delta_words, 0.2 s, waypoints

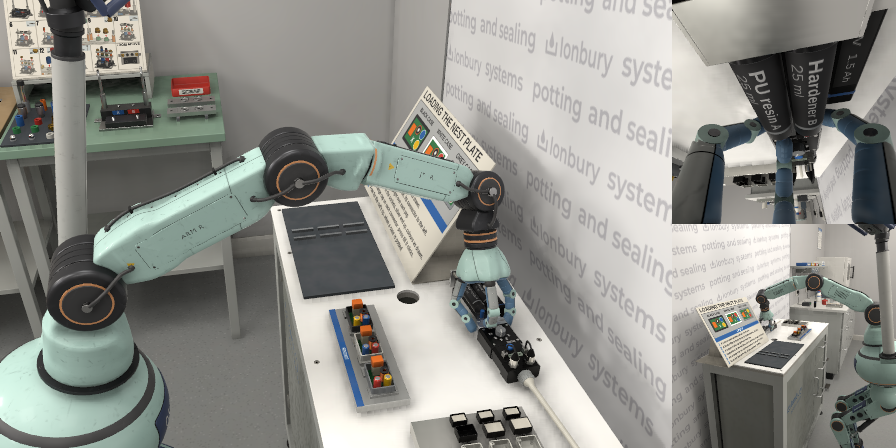R 276 814 938, 10 91 -40, 90 -26 -35, 37, tips 0 -27 146, 41 27 146, -3 2 133. Base. Camera 845, 0 53 85, 100 0 0

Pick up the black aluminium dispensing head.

R right 2 down 3 tipaway 0 close 12t500522489i472472489m488507508 B500500500
